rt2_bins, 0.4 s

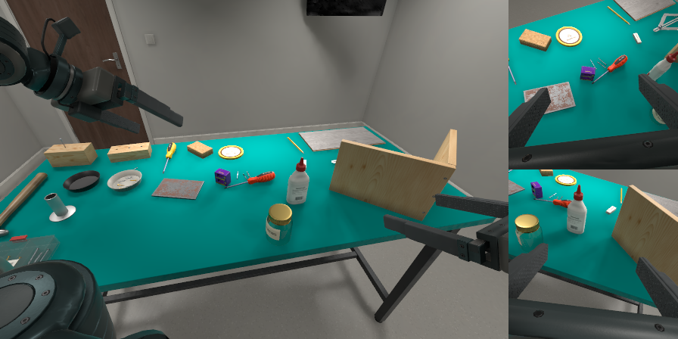R 543 -42 221, 49 71 -50, 83 -55 3, 128. L 389 510 317, 74 0 -67, 25 -93 27, 128. Camera 125 51 526, 67 46 -58, 56 -83 0

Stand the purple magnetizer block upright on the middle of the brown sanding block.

0 128 128 128 128 128 128 0 171 137 73 145 120 119 70
